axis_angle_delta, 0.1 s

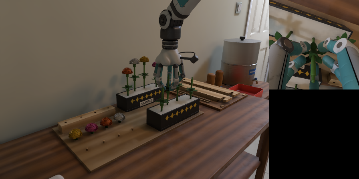R 576 -272 163, 0 0 -100, 82 57 0, 33, tips 0 -25 147, 23 -7 146, 14 20 146, -14 20 146, -23 -7 146. Base. Camera 278 477 441, 49 -80 -34, -86 -51 -2

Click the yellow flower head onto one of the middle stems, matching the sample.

position: 0.0 0.0 0.0; gripper: 3.3; thumb: 0.0 0.0 -0.1; index: 0.1 0.0 0.0; middle: 0.0 0.0 0.1; ring: -0.1 0.0 0.1; little: 0.0 -0.1 0.0
base: 0.0 0.0 0.0
